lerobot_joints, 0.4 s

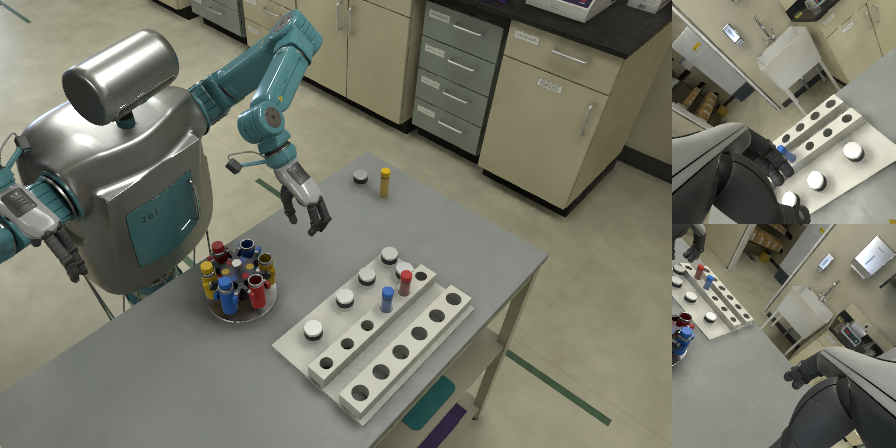R joints 144 77 -59 132 115 -115 60, 299 -314 322, 0 0 -100, 100 -1 0, 96, tips 15 -12 123, 21 106 124, 4 106 125. L joints 146 23 -112 106 91 -70 81, 526 64 218, 0 0 -100, -100 2 0, 34, tips 15 -22 124, 21 -71 125, 4 -71 125. Torso joints 209. Base. Camera 1035 -568 1016, -40 59 -70, 83 56 1
{"right_j1.pos": 144.3, "right_j2.pos": 77.4, "right_j3.pos": -59.5, "right_j4.pos": 131.5, "right_j5.pos": 115.4, "right_j6.pos": -115.1, "right_j7.pos": 60.4, "right_grip.pos": 100, "right_thumb_x.pos": 15.0, "right_thumb_y.pos": -12.1, "right_thumb_z.pos": 123.1, "right_index_x.pos": 21.2, "right_index_y.pos": 105.7, "right_index_z.pos": 124.2, "right_middle_x.pos": 4.0, "right_middle_y.pos": 106.3, "right_middle_z.pos": 125.3, "left_j1.pos": 146.4, "left_j2.pos": 23.5, "left_j3.pos": -111.6, "left_j4.pos": 106.2, "left_j5.pos": 91.3, "left_j6.pos": -69.6, "left_j7.pos": 80.7, "left_grip.pos": 36, "left_thumb_x.pos": 15.1, "left_thumb_y.pos": -22.0, "left_thumb_z.pos": 124.4, "left_index_x.pos": 21.1, "left_index_y.pos": -71.5, "left_index_z.pos": 125.3, "left_middle_x.pos": 4.3, "left_middle_y.pos": -71.4, "left_middle_z.pos": 125.2, "t1.pos": 208.7, "forward.pos": 0.0, "left.pos": 0.0, "turn_left.pos": 0.0}

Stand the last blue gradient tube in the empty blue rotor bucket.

{"right_j1.pos": 144.3, "right_j2.pos": 77.4, "right_j3.pos": -59.5, "right_j4.pos": 131.5, "right_j5.pos": 115.4, "right_j6.pos": -115.1, "right_j7.pos": 60.4, "right_grip.pos": 100, "right_thumb_x.pos": 15.0, "right_thumb_y.pos": -12.0, "right_thumb_z.pos": 123.1, "right_index_x.pos": 21.2, "right_index_y.pos": 105.6, "right_index_z.pos": 124.3, "right_middle_x.pos": 4.0, "right_middle_y.pos": 106.3, "right_middle_z.pos": 125.3, "left_j1.pos": 140.2, "left_j2.pos": 22.3, "left_j3.pos": -113.4, "left_j4.pos": 97.9, "left_j5.pos": 87.6, "left_j6.pos": -66.4, "left_j7.pos": 75.3, "left_grip.pos": 36, "left_thumb_x.pos": 15.3, "left_thumb_y.pos": -21.8, "left_thumb_z.pos": 124.4, "left_index_x.pos": 21.1, "left_index_y.pos": -70.8, "left_index_z.pos": 125.3, "left_middle_x.pos": 4.4, "left_middle_y.pos": -71.5, "left_middle_z.pos": 125.1, "t1.pos": 208.6, "forward.pos": 0.1, "left.pos": 0.1, "turn_left.pos": 0.0}
